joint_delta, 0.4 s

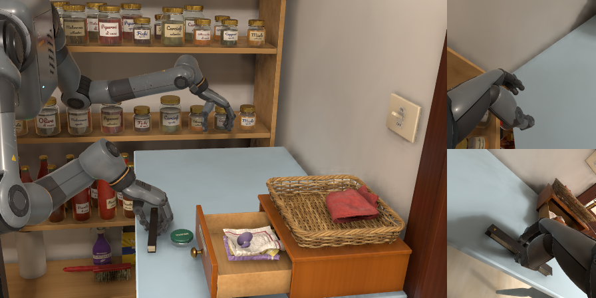R joints 4 46 -71 123 -22 -75 86, 361 -91 17, 4 -1 -100, 100 -5 4, 12, tips 17 35 122, 25 63 124, 6 64 124, -14 63 121. L joints 8 34 -8 105 21 -72 25, 586 343 126, 0 -1 -100, -99 -12 0, 62, tips 17 -7 123, 27 -86 124, 6 -86 125, -16 -86 121. Torso joints 689. Base. Camera 342 -1144 630, 17 92 -36, 99 -16 4

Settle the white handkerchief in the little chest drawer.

R500501501505502496497488t501509497i499493498m500497499r500499500 L500500500500500500500499t500500500i500500500m500500500r500500500 B500500500
